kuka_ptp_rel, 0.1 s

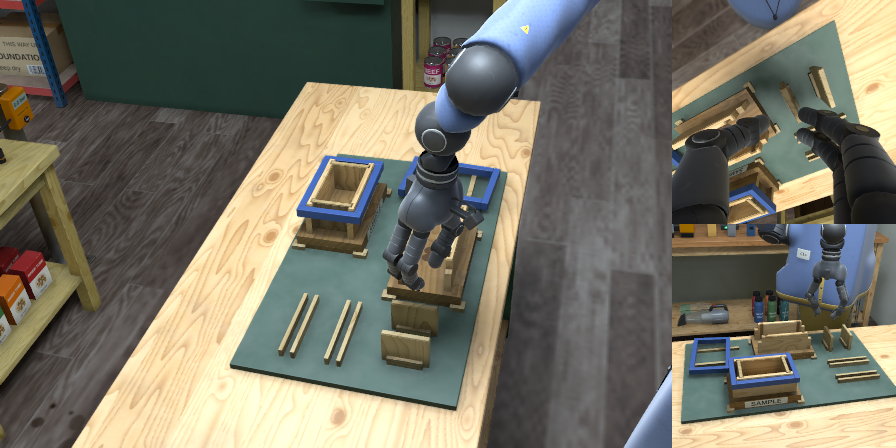R joints 132 5 -104 118 -60 26 111, 533 181 150, 9 5 -99, -10 99 4, 35, tips 0 -30 177, 15 28 178, -15 28 178. Torso joints 481. Base. Camera -163 812 993, 65 -44 -62, -60 -79 -7

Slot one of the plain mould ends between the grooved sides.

PTP_REL {A1 0.45, A2 -1.05, A3 0.37, A4 1.01, A5 1.30, A6 -2.87, A7 -4.08}
GRIP(34.9)
